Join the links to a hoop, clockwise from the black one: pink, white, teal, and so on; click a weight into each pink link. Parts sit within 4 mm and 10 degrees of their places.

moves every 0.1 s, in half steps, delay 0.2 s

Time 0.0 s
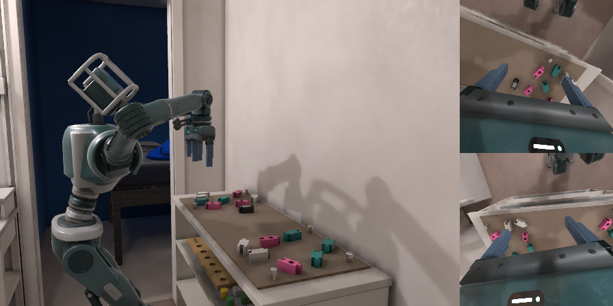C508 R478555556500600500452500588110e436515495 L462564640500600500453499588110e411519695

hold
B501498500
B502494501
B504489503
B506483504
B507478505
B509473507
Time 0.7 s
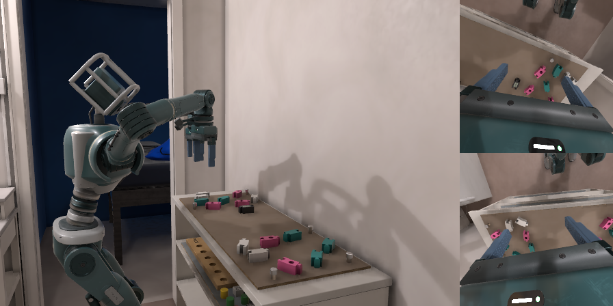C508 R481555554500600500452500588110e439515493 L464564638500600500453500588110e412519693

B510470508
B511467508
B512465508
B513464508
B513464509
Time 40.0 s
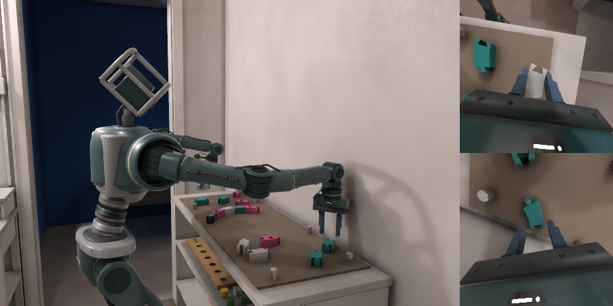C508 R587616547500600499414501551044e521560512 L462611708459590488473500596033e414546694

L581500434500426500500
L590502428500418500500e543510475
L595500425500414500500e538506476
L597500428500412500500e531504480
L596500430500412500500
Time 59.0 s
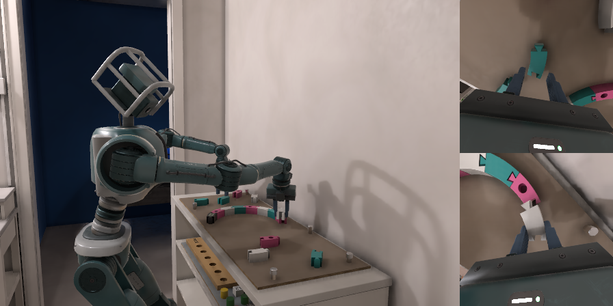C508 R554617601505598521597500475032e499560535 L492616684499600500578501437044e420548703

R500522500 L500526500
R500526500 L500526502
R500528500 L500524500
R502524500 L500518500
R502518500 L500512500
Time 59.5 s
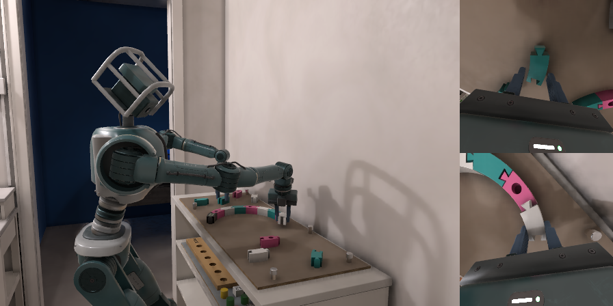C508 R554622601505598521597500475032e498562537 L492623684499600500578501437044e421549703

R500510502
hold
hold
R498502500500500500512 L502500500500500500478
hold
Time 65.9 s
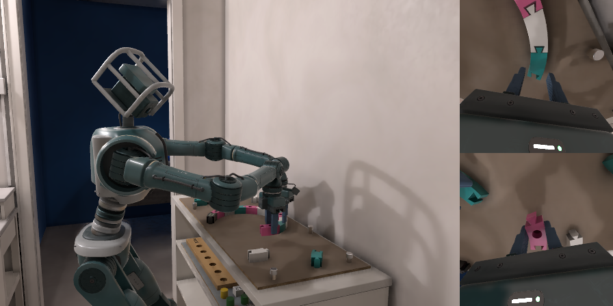C508 R538614554500600500537500407032e498563490 L547615587500600500581500441044e486550630

R507500551500486500500 L492500560500444500500
R508504555500484500500 L491500574500430500500
R507506557500484500500 L488500588500420500500
R507510557500484500500 L488500598498410500500e478490579
R508512555500484498500 L487500604498404500500e472488580
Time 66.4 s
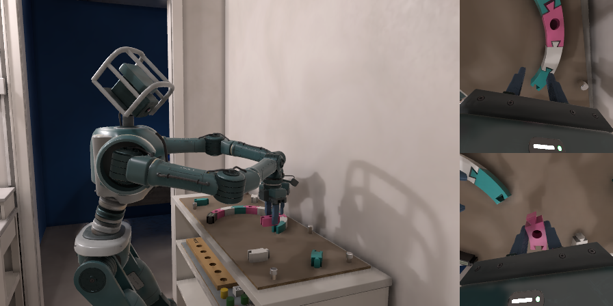C508 R539611565500600500547500412032e501560501 L545613600500600500598500480044e484548643

R507512551500486498500 L486500606500402502500e467488572
R505508540500490500500 L485500603500402502500
R504502528500492500500 L487500604500402500500
R503500515 L486500606500402500500
L487500604500402500500e466494550
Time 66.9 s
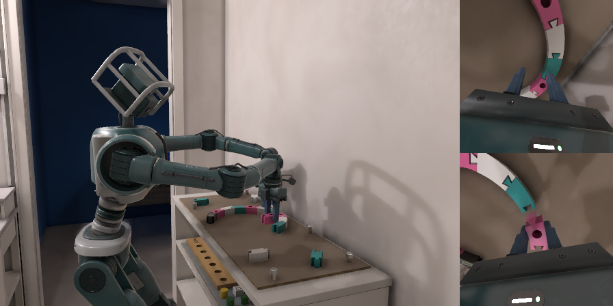C508 R541613579500600500559500419032e502560515 L542613627500600500578500562044e476545663

L487500602500402500500e470492542
L487498604500402500500e466496541
L486500606500404500500e469498536
L487500604500404500500
L487500602500404500500
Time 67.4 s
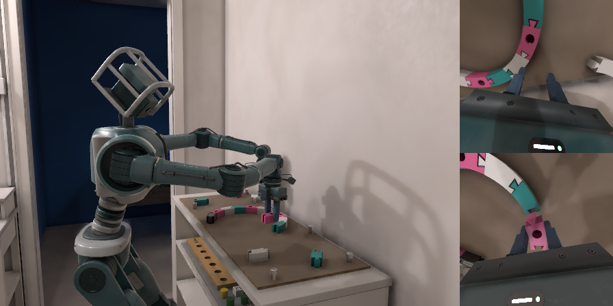C508 R541613581500600500560500420032e502560517 L538612656500600500499500600044e467544677

R500500500 L487502604500402502500
L487504600500408502500
L488510588500418500500e492504508
L490512572500432498500
L493510558500444500500
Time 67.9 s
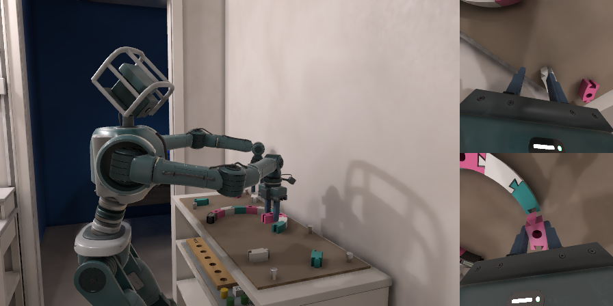C508 R541613581500600500560500420032e502560517 L535613683499600500422499562044e461546683

L495508542500460500500
L498502526500476500500
L498500516500486500500
hold
hold
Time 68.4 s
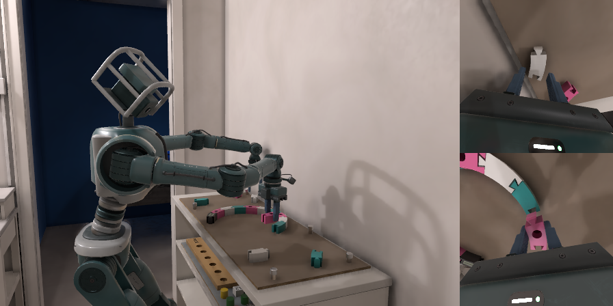C508 R541613581500600500560500420032e502560517 L533615697500600500402500521044e460547684

hold
L501502506500498502500
hold
hold
hold
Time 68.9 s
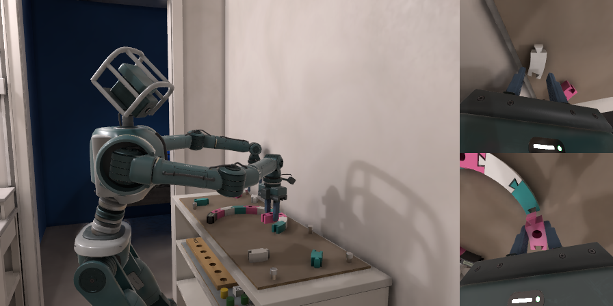C508 R541613581500600500560500420032e502560517 L533615697500600501402500519044e459547684

hold
R502502502
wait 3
R500518502 L501506504
R498532502 L501512504
R498530502 L501522504
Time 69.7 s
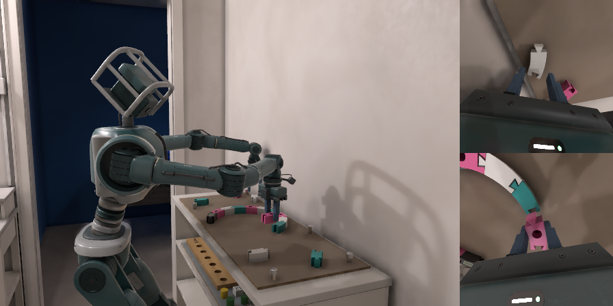C508 R541614581500600500560500420032e502560517 L533615698500600501402500519044e459547684

R502520500 L502530502
R504520501 L502532500
R504524501 L502534498
R503528503 L502534498
R504530501 L500532498
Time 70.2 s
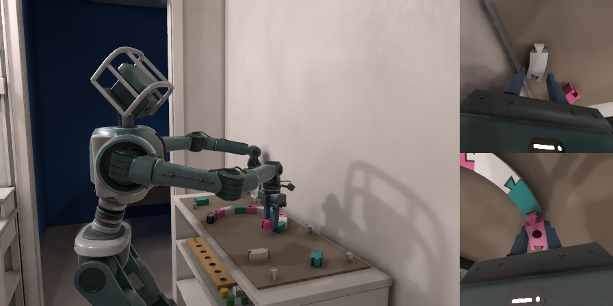C508 R541620581500600500560500420032e501563517 L533620698502600501402502517044e459550684

R504526501 L502526498
R504518501 L502518498
R502510502
L500510500
hold
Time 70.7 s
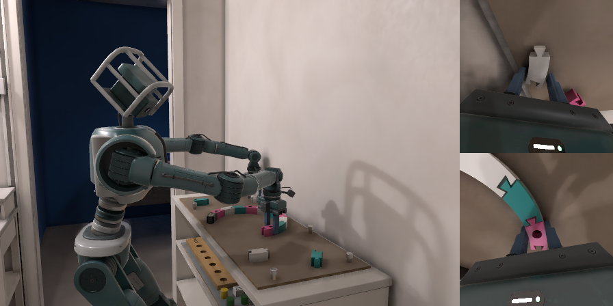C508 R541626581500600500560500420032e501566518 L533625698502600501402502518044e460552684

hold
R502502500500500500512 L502506498498500508478
hold
L502506498
R504504501
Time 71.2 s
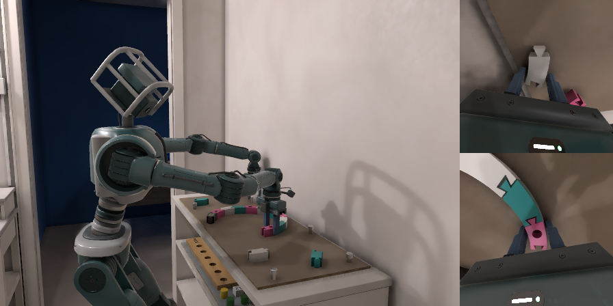C508 R541626581500600500560500420042e501566518 L533625698502600501402502517038e460553684

R504500501 L502502498
R502486500 L502488498
R502468500 L502468498497502505500
R500450500 L502442498
R500440498500502500500e503482497 L507422495498502500500e500458502
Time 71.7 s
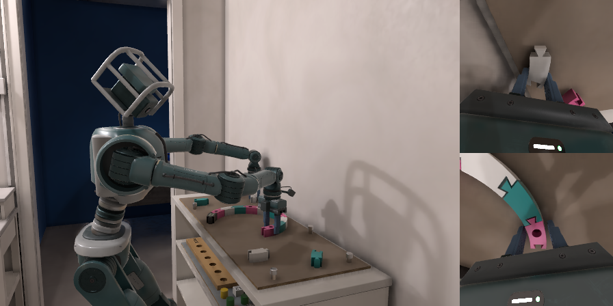C508 R541625581500600500560500420044e501566518 L532625698500600501402499518032e460553684

R504452493500508500500e505480497 L505434489500508502500
R507470487500516500500 L504456481500518500500
R511486478500528500500 L501478467500532500500
R515494469500540500500 L496492456500546500500
R520498457500552500500 L495498441500558500500
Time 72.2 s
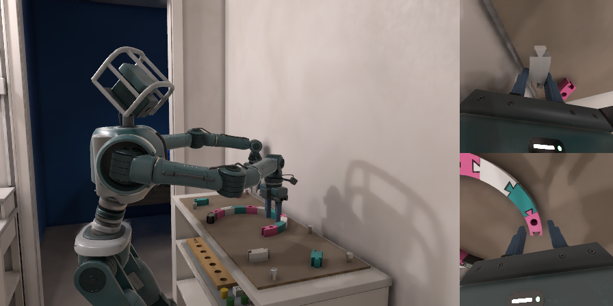C508 R542613579500600500553500415044e502560516 L533611696499600500404499527032e459545684

R524500450500562500500 L493498431500570500500
R527502445500568500500 L493500416500584500500e495492503
R530502441500572500500 L492500408500594500500e500490498
R530500439500574500500 L492500400500600500500e510492492
R530500441500574500500 L493500398500602500500e510498490
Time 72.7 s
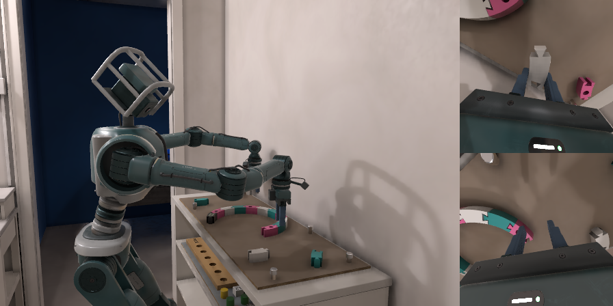C508 R548613567500600500502500400044e502561509 L531610677500600501439499580032e457544686

R528500441500574500500 L492500400500602500500e516496485
R528500441500574500500 L490500399500602500500
R530500441500574500500 L491498397500602500500
R530500441500574500500 L490500399500602502500
R530500441500576500500 L491500397500604500500e532498466
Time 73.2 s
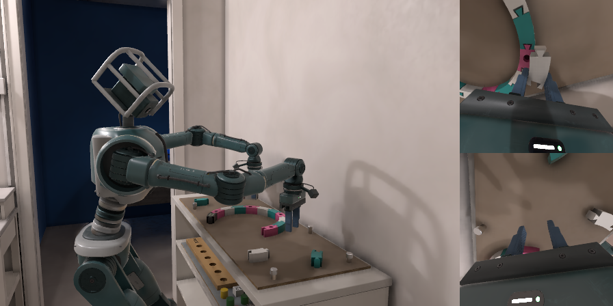C508 R556613550500600500437500422044e501561501 L529610650501600501529499596032e461542683

R530500439500574500500 L491500397498604500500e533494462
R530504441500574500500 L491500397500602500500
R530510441500574500500 L492500400500602500500
R527514445500568500500 L493500398500604500500
R524514450500560500500 L490500399500604500500e535502444
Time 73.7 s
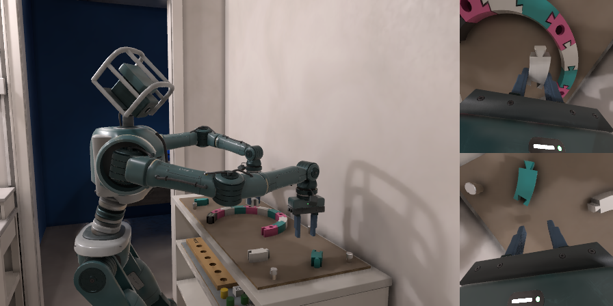C508 R564613534500600500402500481044e500561496 L526610623500600500595500531032e469542674

R520510459498550500500 L490500399500604500500e535498438
R515506469498540500500 L492500400500602500500e534500432
R511504480500528500500 L492502402500598500500e530508433
R507500487500516500500 L493502406498594500500e525508434
R503500495500506500500 L492506418498584500500e520508441
